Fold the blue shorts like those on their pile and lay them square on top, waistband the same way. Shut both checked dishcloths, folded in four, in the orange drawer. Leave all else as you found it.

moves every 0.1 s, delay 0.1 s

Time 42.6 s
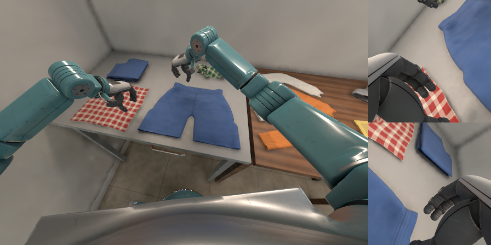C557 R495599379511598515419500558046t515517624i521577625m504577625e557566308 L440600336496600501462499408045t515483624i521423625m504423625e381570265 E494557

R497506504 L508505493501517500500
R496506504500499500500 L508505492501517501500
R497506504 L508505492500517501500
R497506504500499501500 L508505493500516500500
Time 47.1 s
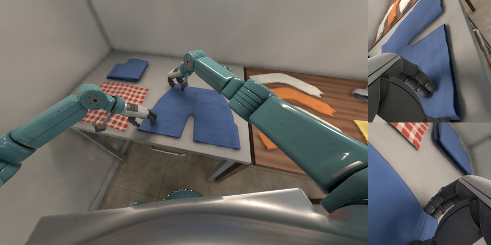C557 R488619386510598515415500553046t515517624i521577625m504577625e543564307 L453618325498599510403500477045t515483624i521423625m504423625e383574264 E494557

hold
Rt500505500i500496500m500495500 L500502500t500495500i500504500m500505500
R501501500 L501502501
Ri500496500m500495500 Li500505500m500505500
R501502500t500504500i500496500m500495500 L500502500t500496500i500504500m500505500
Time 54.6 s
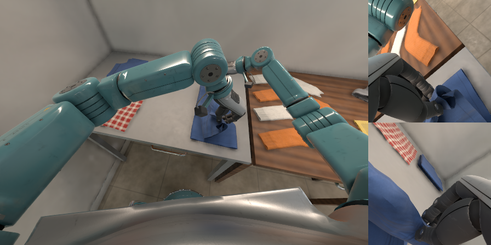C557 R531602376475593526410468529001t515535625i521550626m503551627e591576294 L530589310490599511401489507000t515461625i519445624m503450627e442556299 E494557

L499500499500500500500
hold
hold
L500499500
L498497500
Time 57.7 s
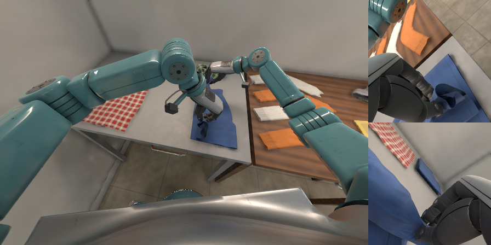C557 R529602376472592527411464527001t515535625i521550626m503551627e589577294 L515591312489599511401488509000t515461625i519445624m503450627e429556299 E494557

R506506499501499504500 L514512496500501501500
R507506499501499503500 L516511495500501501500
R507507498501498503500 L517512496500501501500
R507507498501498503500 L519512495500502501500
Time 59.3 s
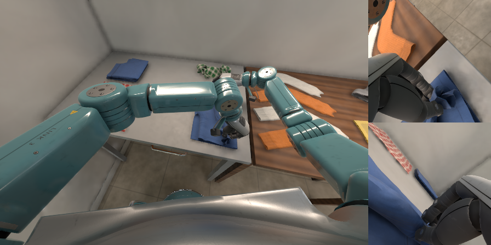C557 R537613374454584528417448519001t515535625i521551626m503551627e588583290 L541612306482597513403480516000t515461625i519445624m503451627e456558297 E494557

R502504500501499501500 L508507497500501501500
L504504498
hold
L500500499
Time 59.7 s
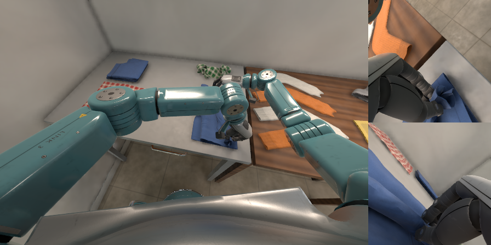C557 R538615374453584528417447518001t515535625i521550626m503551627e588583290 L543615305481597514404479517000t515461625i519445624m503451626e459558296 E494557

R500500501
R500499501
R498497501500501500500 L496496499
R497495502 L492491500500500499500
R496494502500501499500 L488487501
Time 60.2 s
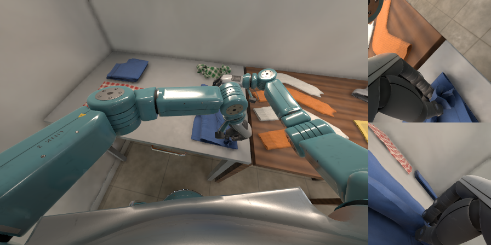C557 R538614374453584528417447518001t515535625i521551626m503551627e588583290 L542613306481597514404479517000t515461625i519445624m503451626e457558296 E494557

R495492502 L487485502499499499500
R494491501500501498500 L485482503499499499500
R494490502500501498500 L483481504499499499500
R493490502500501498500 L482480504500499499500
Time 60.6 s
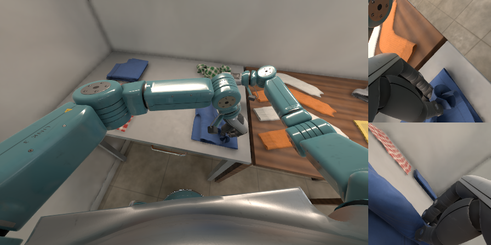C557 R536610375455585529416449519001t515535625i521551626m503551627e589583290 L536606307483598514403481516000t515461625i519445624m503451627e450555299 E494557

R493490502499501498500 L481479504500499499500e480487505
R493490501499501498500 L480477504499499499500e478477506
R493490502500501498500 L480476505499499499500e478476506
R492492502500501498500 L479476505e479481504
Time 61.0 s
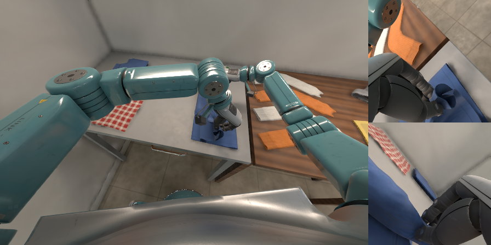C557 R533606376458586528415452521001t515535625i521551626m503551627e589581291 L528597309484598513403483515000t515461625i519445624m503450627e441548301 E494557

R491492502500501498500 L478475505500499500500
R491491502500501498500 L477477505
R490493502499501499500 L477480505499499500500
R490494502499501499500 L477485505499499501500
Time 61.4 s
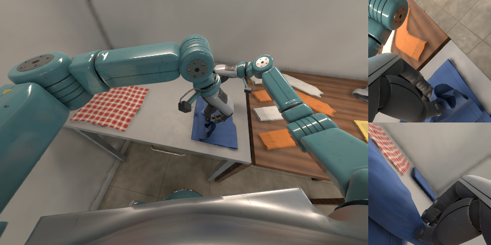C557 R529603376461588528414454523001t515535625i521551626m503551627e588580293 L518587311485598513402483513000t515461625i519445624m503450627e432543301 E494557

R491494502500501498500e500495504 L478489505
R492494502500501498500e501494503 L478494505
R493496502 L479498505
R493497502500501499500 L480502504
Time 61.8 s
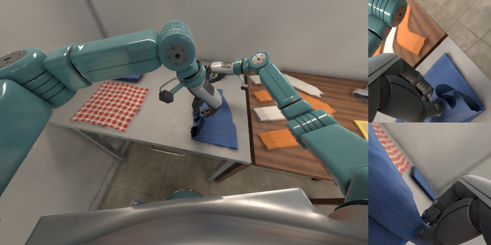C557 R526601377463589528413457524001t515535625i521550626m503551627e588578294 L510584313484598513402482513000t515461625i519445624m503450627e425541301 E494557

R495497501 L483504503e485508496
R497498500 L490502502e492508498
R499499500500500500500 Le497504499
hold
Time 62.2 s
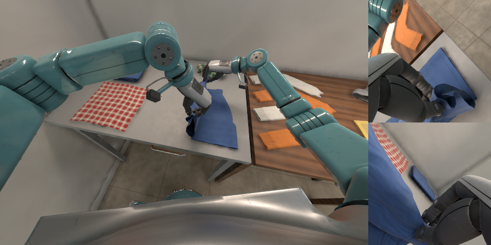C557 R524600377465589529413457525001t515535625i521550626m503551627e587577295 L504585314484598512402482513000t515461625i519445624m503450627e420544299 E494557

hold
hold
hold
hold
hold
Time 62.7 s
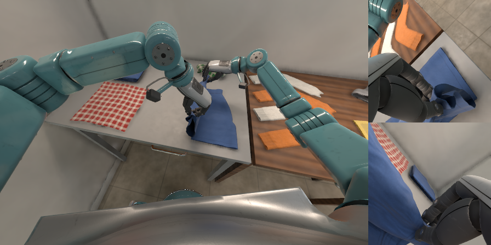C557 R524600377464589529413457525001t515535625i521550626m503551627e587577295 L504585314484598512402482513000t515461625i519445624m503450627e420544299 E494557

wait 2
R501502500 L503504499
R503503499 L506508498
R504504499500499501500 L508510498
R505504499 L509511498
R505505499500499501500 L510512497
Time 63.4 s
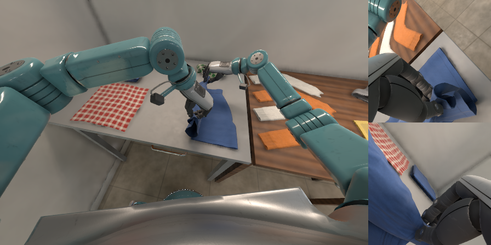C557 R525601377464589528413457524001t515535625i521550626m503551627e587578294 L507588313484598512402482513000t515461625i519445624m503450627e422546300 E494557

R506505499501500501500 L511513497
R506505499501499502500 L512513497
R507506499 L513513496
R507507499500499501500 L514513496
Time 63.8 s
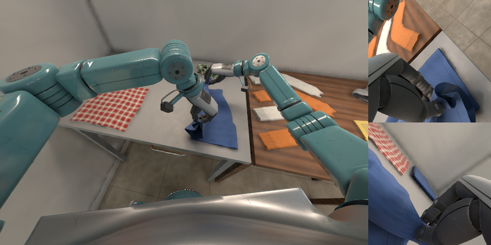C557 R528604377462588529414455523001t515535625i521550626m503551627e588579293 L511594312484598512402482513000t515461625i519445624m503450627e427549300 E494557

R507506499500499501500 L515513496500501500500
R507507499500499502500 L516512496501501501500
R507507499 L516513497
R506507499501499502500 L516513496
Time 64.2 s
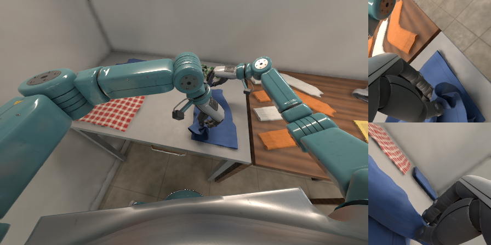C557 R530606376459587528415453522001t515535625i521550626m503551627e588581292 L518599311483598513403481514000t515461625i519445624m503450627e433552300 E494557

R506507499 L516513496500501500500
R506508498501499502500 L515513496
R506507499 L514513497500501501500
R506507499500499502500 L514513497
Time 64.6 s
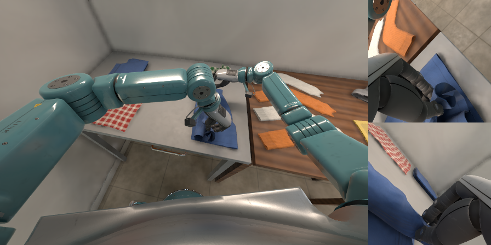C557 R533610375457586529415451520001t515535625i521550626m503551627e588582291 L524605309482598513403480514000t515461625i519445624m503450627e440555300 E494557

R505507499 L514512497500502500500
R505507499500499501500 L512512497
R504506499501499502500 L511512497e511502499
R504505499 L510511498500501501500e511502498
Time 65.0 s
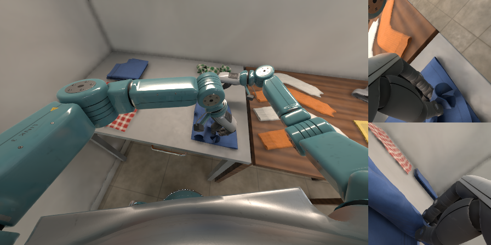C557 R535612375455585528416449519001t515535625i521551626m503551627e588583290 L530610308482597513403480516000t515461625i519445624m503450627e445557299 E494557

R504505499500499501500 L509510498e511503498
R504504499500499501500 L508509498
R503504500 L507507498
L504504499
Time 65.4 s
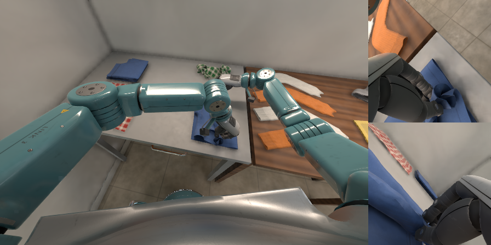C557 R537614374453584528417447518001t515535625i521551626m503551627e588583290 L533614307481597513404479517000t515461625i519445624m503451627e450558298 E494557

hold
R500500500
hold
Ri497474486m502483490 Lt505463480i501519491
Rt504530487i499484492m502491493 Lt503474487i501512495m501507494
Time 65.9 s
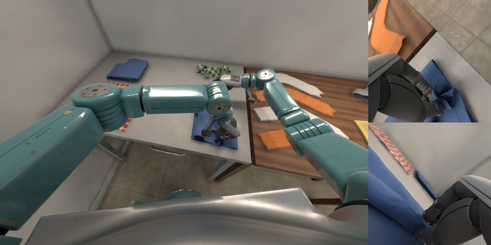C557 R537615374453584528417447518001t515535625i521550626m503551627e588583290 L534615307481597514404479517000t515461625i519445624m503451627e450558298 E494557

R500499500t501507496i500504499m501507497 Lt501497497i502497500m501490500
R501498500t500491500i500516501m500517498 Lt500513500i502487502m501484500
R501498500t500487500i503516499m499517499 L501499499t499517500i501485501m501479500
R501498500t500484501i502518499m499516499 L502499499t499519501i501486501m501484499
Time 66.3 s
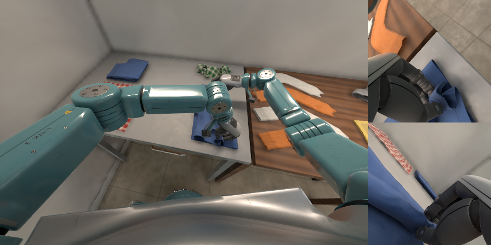C557 R537614374453584528417447518019t515530624i521563626m504565625e588583290 L534615307481597513404479517018t516469624i521435625m504437626e450558298 E494557

R502497500t500492500i501509499m500506500 L503499500t499509500i500495500m500493499
R503497499t500498500i500503500m500501500 L503499500t500502500
R503498499 L504499500i500502500
R504499499 L506499499
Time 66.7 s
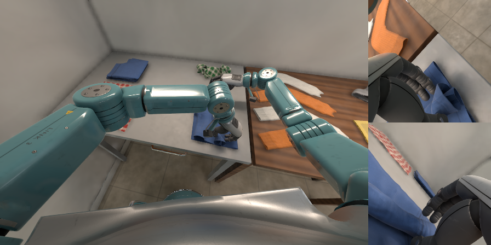C557 R538613374453584528417447518033t515523624i521571625m504571625e589583290 L536614307481597513404479517033t515477624i521429625m504429625e451558298 E494557

R506499499 L507498498
R508499498 L508498498
R508499498 L509499498
R509499498 L511499498
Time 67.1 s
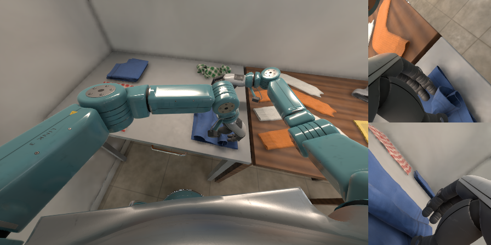C557 R541612374453584528417447518032t515523624i521570625m504570625e590582289 L539614306481597513404479517032t515477624i521430625m504430625e455558297 E494557

R510499498 L513498497
R511498498 L513497497
R511498498 L513496497
R511496498 L512495498
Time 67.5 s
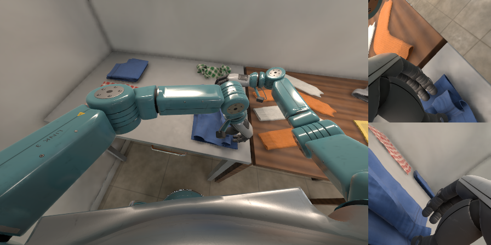C557 R546612373453584528417447518032t515523624i521570625m504570625e592582288 L544613305481597513404479517032t515477624i521430625m504430625e460557296 E494557

R511494497 L511493498
R511492497 L510491497
R510489498 L509489498
R507487499 L508486499
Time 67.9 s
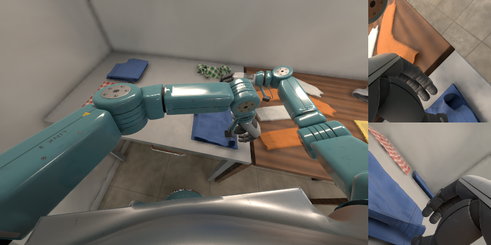C557 R550608372453584528417447518032t515523624i521570625m504570625e595581287 L549609304481597513404479517032t515477624i521430625m504430625e464555295 E494557

R505486499 L505486499
R503491499 L503491499
hold
hold
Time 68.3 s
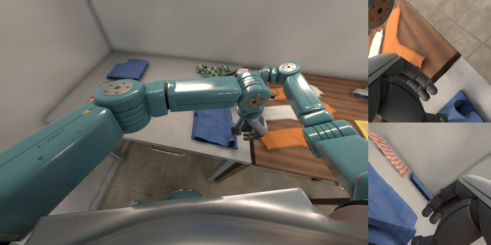C557 R552605371453584528417447518032t515523624i521570625m504570625e597580287 L550605303481597513404479517032t515477624i521430625m504430625e466553294 E494557

hold
R494498502 L494499501
R488497504 L489497501
R483496505 L484497502
R480496506 L481497502
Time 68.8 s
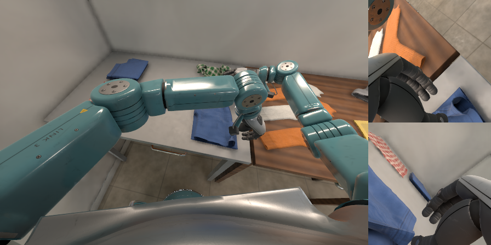C557 R548604372453584528417447518032t515523624i521570625m504570625e595580288 L547604304481597514404479517032t515477624i521430625m504430625e462553296 E494557

R477496508 L479498501e478497507
R474496509 L477499501
R472499509e487498510 L474502502
R470501510e485498510 L473505503
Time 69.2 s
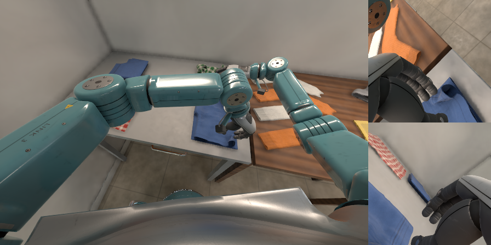C557 R538602376453584528417447518032t515523624i521570625m504570625e590579292 L538604304481597514404479517032t515477624i521430625m504430625e452553299 E494557

R471505509e482499510 L476509503
R475508508 L480511502
R483514506 L487514501
R491518503 L493516501
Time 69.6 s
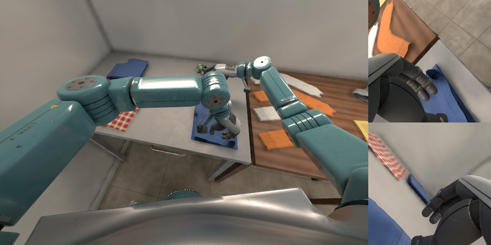C557 R527605379453584528417447518032t515523624i521570625m504570625e582579296 L529608305481597514404479517032t515477624i521430625m504430625e443556299 E494557

R498519501 L498517500
R502517500 L501515500
R506510499 L507509499
R511504498 L511504498
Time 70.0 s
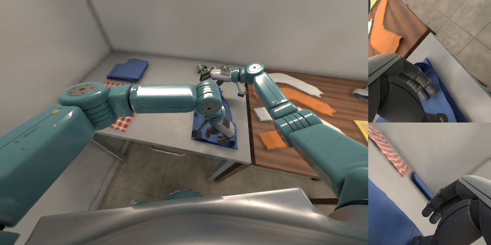C557 R526612380453584528417447518032t515523624i521570625m504570625e580581296 L528614306481597513404479517032t515477624i521430625m504430625e443558299 E494557

R514502497 L513501497
R513502497 L513500497
R512501498 L512501497
R513501498 L512501497
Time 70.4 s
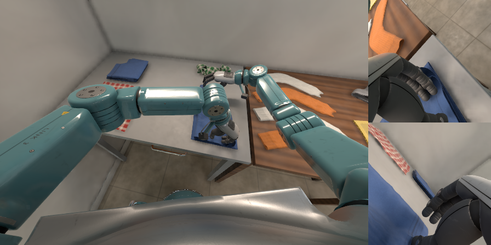C557 R531613379453583528417447518032t515523624i521570625m504570625e583581294 L533615304481597513404479517032t515477624i521430625m504430625e449559298 E494557

R513500498 L512500497
R512500498 L512499497
R512500498 L512500497
R513500497 L513500497
